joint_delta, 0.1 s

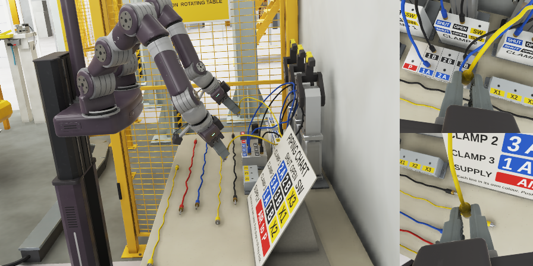R joints 37 48 -5 109 -120 -37 66, 476 -361 231, 40 35 -85, 45 -88 -15, 14. L joints -32 36 10 108 82 -29 -52, 523 22 260, 63 18 -76, 13 -98 -13, 14. Torso joints 874. Base. Camera 521 -1586 702, -8 95 -31, 99 6 -8

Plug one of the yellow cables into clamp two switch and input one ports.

R493519495472511444550487 L477545490435532448542486 B500500500
